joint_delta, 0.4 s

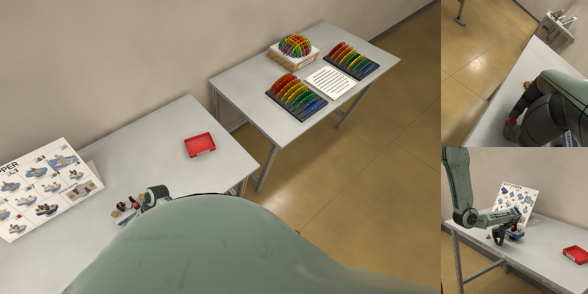R joints -30 -2 85 38 -84 -94, 308 278 19, 0 0 -100, -49 87 0, 3, tips 20 42 149, 21 73 150, 8 54 76, -13 51 68. Torso joints 842. Base. Camera 98 -10 988, 53 -8 -85, -15 -99 0

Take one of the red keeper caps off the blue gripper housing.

R500500498500501499502t500499500i500501500m500499501r500499500 B500500500
